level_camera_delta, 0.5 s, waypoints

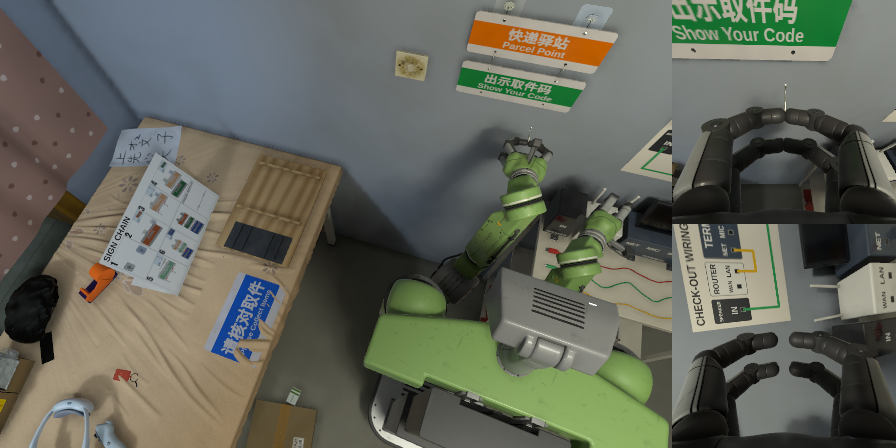R 645 988 492, 64 30 71, -20 95 -22, 10, tips 18 -13 131, 18 13 130, -18 13 130, -18 -13 130. L 423 905 627, 32 41 85, 94 0 -35, 0, tips 18 7 130, 18 -6 131, -18 -6 130, -18 6 130. Base. Camera 1416, -6 90 43, 100 7 0

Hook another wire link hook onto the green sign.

R500500501500500500499t500500500i500500500m500500500r500500500 L520504510489497505500t500496497i500506497m500507496r500493496 B500500500
